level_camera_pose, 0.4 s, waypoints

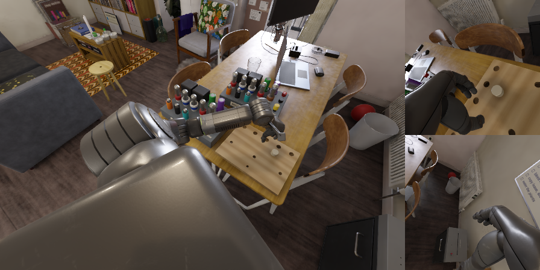R 597 117 33, 0 100 0, 85 0 53, 96, tips 15 -12 123, 21 106 124, 4 106 125, -13 107 122, -28 104 102. L 294 593 404, -1 100 0, -92 -1 -40, 42, tips 15 -18 125, 23 -76 125, 6 -75 125, -10 -40 66, -21 -39 59. Base. Head 58 54. Camera 1452, 0 81 58, 100 0 0
R649529258500600500585500553096t500500500i500500500m500500500r500500500l500500500 L573648351499600500408499460042t500500500i500500500m500500500r500500500l500500500 B500500500 E500500

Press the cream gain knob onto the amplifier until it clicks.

L586660345500600500407500462042t499500499i501500500l500500499
